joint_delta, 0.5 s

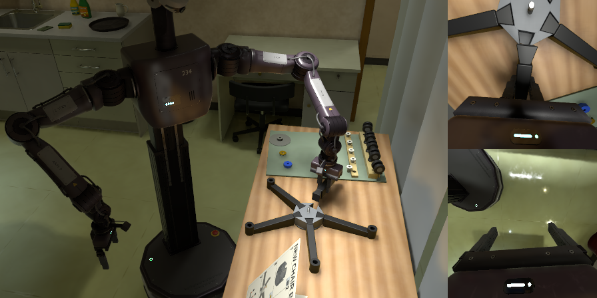R joints 70 79 -121 108 -41 -18 -128, 288 -382 1, 0 0 -100, 87 -50 0, 110. L joints 70 69 -95 83 -65 -5 -140, 445 443 76, 0 1 -100, -89 -45 0, 25. Torso joints 827. Base. Camera 1361 -419 1127, -74 35 -58, 45 89 -4

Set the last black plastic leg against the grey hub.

R500500500500500500500500 L502479499487502500472475
